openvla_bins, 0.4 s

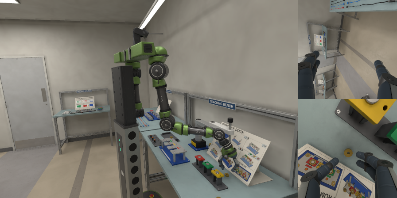R 523 458 1014, 2 98 18, -82 -9 57, 41, tips 0 -29 146, 12 29 147, -12 29 147. L -315 112 1873, -35 48 81, 31 87 -38, 126, tips 0 75 145, 12 -74 147, -12 -74 147. Base. Camera 1522, -6 -99 -16

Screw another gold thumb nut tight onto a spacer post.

127 146 132 127 126 126 83 128 128 128 128 128 128 128 128 128 128 128 128 128 128 128 255 128 128 128 128 128 128 128 128 128 128 128 128
